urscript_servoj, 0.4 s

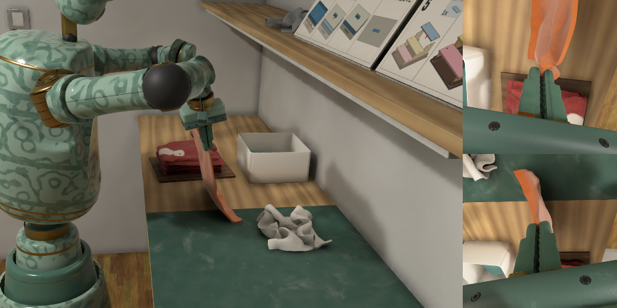R joints 123 46 -105 125 -109 82 -42, 445 -138 241, 20 19 -96, -97 -9 -22, 2. L joints 96 36 -75 122 119 -114 25, 449 95 239, 22 -14 -97, -97 9 -23, 3. Torso joints 272. Base. Camera 219 -1402 693, 21 91 -35, 98 -21 5
servoj([2.1397, 0.8106, -1.8340, 2.1823, -1.9013, 1.4253, -0.7340]) # right
rq_move(249) # right
servoj([1.6673, 0.6302, -1.3027, 2.1267, 2.0795, -1.9914, 0.4411]) # left
rq_move(247) # left
set_torso([0.272])
set_base([0.000, 0.000, 0.0000])

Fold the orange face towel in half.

servoj([2.2359, 0.9042, -1.7604, 2.3437, -1.8414, 1.5163, -0.6379]) # right
rq_move(255) # right
servoj([1.8041, 0.6648, -1.2961, 2.2733, 2.2230, -1.9545, 0.6254]) # left
rq_move(255) # left
set_base([0.000, 0.000, 0.0001])
